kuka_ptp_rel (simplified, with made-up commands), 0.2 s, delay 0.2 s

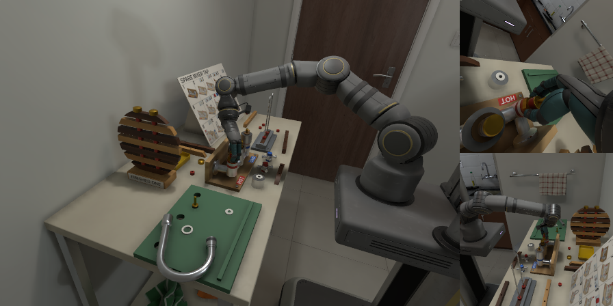R joints 35 61 55 68 -13 84 -112, 505 34 96, 1 0 -100, -53 85 -1, 23, tips 13 21 104, 20 57 105, 6 57 105. Torso joints 574. Base. Camera 303 693 493, 27 -83 -49, -94 -34 6

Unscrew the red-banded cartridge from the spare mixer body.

PTP_REL {A1 -0.10, A2 0.32, A3 0.05, A4 -0.47, A5 0.11, A6 0.40, A7 -0.27}
GRIP(7.6)
